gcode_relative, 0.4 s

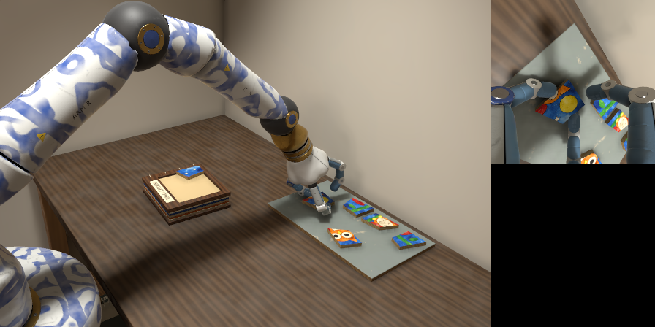R 743 41 23, 51 -5 -86, 32 -92 24, 45, tips 0 -33 136, 24 14 134, -26 17 135. Base. Camera 67 -632 596, 50 73 -46, 83 -56 1

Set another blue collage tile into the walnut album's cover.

G91 G1 X-36.2 Y5.0 Z-0.6 A0.0 B0.0 C0.0 S27.5
M100 (thumb) 0.0 1.2 -1.5
M100 (index) -0.9 -0.8 -2.1
M100 (middle) 0.6 -0.7 -1.7
